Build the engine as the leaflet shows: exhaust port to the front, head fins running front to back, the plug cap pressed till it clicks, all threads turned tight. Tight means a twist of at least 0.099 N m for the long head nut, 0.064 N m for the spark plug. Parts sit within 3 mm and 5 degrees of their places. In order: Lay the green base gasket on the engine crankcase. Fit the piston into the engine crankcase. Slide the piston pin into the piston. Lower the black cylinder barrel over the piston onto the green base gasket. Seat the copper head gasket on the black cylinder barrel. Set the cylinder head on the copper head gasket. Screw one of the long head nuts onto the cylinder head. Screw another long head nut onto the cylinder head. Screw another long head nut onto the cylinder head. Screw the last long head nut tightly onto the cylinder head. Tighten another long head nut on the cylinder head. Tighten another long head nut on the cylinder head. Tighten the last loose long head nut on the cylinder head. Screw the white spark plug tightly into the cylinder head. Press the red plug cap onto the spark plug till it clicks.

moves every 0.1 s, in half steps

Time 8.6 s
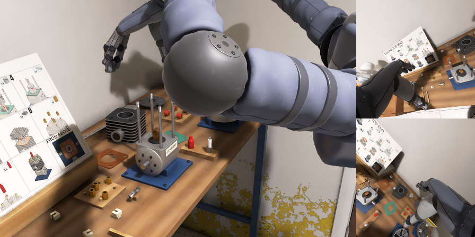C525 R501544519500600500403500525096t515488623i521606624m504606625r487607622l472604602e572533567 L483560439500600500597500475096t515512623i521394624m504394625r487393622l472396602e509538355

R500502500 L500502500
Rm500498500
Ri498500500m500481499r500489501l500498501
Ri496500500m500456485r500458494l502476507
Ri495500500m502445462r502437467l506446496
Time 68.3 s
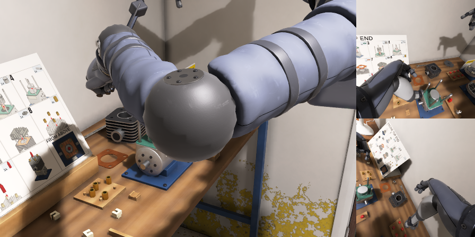C525 R486544529500600500401500490085t511491623i521590625m503590625r482645597l461626582e569524580 L469577458531574559588500453025t515481625i515426626m506457574r490460566l478461560e503545342

hold
hold
hold
L505498497499500502500
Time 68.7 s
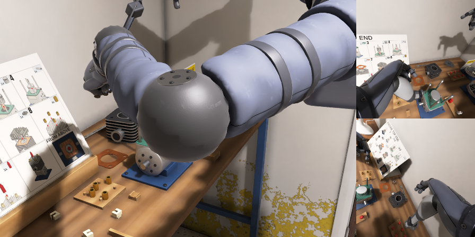C525 R486544529500600500401500490085t511491623i521590625m503590625r482645597l461626582e568524580 L469577458532574559588500453025t515481625i515426626m506457574r490460566l478461560e503545342

Rt502501500i500505500m501506500r503486513l504495507 L498504499500500500500
Rt503502501m500505500r504477518l507487514
Rt503496500i500509501m500513500r504472519l508484516
R502502499i500508500m500512500r502483510l506489510 L502500501
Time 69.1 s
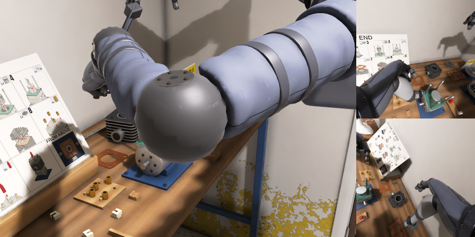C525 R485544529500600500401500490095t514489623i521599626m504601626r486619617l469611598e568524580 L468578458532574559588499453025t515481625i515426626m506457574r490460566l478461560e503545342

Rr501487506l503493505
Rt501499500i500505499r501491503l502496503
Rr501493502
Rl501499501
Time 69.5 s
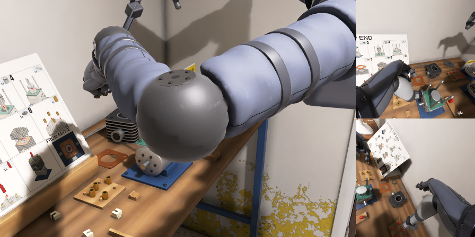C525 R485544529500600500401500490096t515487623i521604625m504606626r487608621l471605602e568524580 L468578458532574559588499453025t515481625i515426626m506457574r490460566l478461560e503545342

hold
R498506501t500508502i500492501m500492500r500490501l501493504 L502500494498504501500
R493516502501502498500t500512502i500489501m500488500r500487501l500491505 L502500484493508504500
R485534502501506496500t500515501m500489500r500488500l500490505 L502498468485516508500
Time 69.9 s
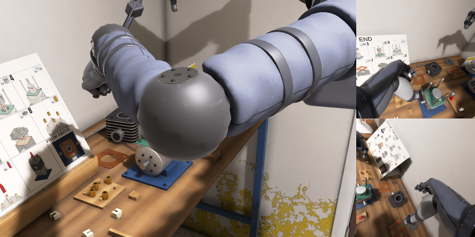C525 R484546530501600500400501491083t515497625i520593627m504597626r488597622l472597606e568524580 L468577456532577555586500449025t515481625i515426626m506457574r490460566l478461560e503544342

R472554503500510494500t500511500i501496498m500489500r500489500l500490504 L504494447477528515500
R462572504500512492500t500509500i501494499m500488500r500489500l500490502 L505490427472540521500
R455584505501514490500t500511500i500491500m500488500r500488500l500490501 L507488411468548529500
R453592506501518488500t500511500i500489500m500489500r500489500l500495500 L509486403467552537500
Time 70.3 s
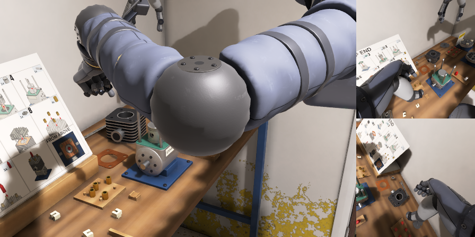C525 R476562531508600500400508501058t515511625i521585626m504583626r488583622l472584609e562528578 L469575438529592527567500426025t515481625i515426626m506457574r490460566l478461560e507539337

R450596507501518488500i500491500m500495500r500495500l500495500e456522480 L512488400469554539500
R450596507499516489500t500502500i500496500m500496500r500497500e456522478 L513490406475552539500
R450596507499516489500t500498500m500499500e451522473 L512492418480546536500
R450596507499518489500t500504499i500497499m500497499 L509494436486536529500
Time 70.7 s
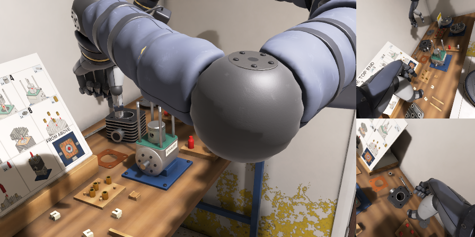C525 R465583532518598497402518513049t515514625i521579626m504578626r488578622l472580609e552534573 L471573418507600503537500407025t515481625i515426626m506457574r490460566l478461560e517536328

R448596509499518489500t500502500i500498500m500499500 L506496456492524521500
R448596509499518489500t500505499i500497499m500498499 L502500476495512511500
R450596509499518489500t500499500i500501500m500501500 L500502492
R454588508498516491500i500501500 L498502499500502500500
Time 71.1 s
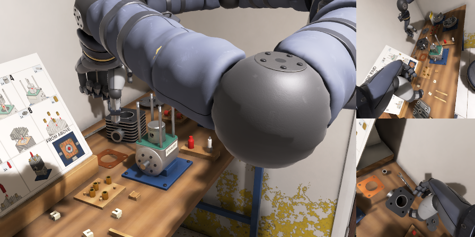C525 R455603534526596493407527526044t515518624i521577625m504577625r488578622l472580609e541542565 L471573413500600500529500404025t515481625i515426626m506457574r490460566l478461560e521535325

R461578506498514493500
R470560504497510495500
R481540503499506496500
R489520503501504498500 L502502501
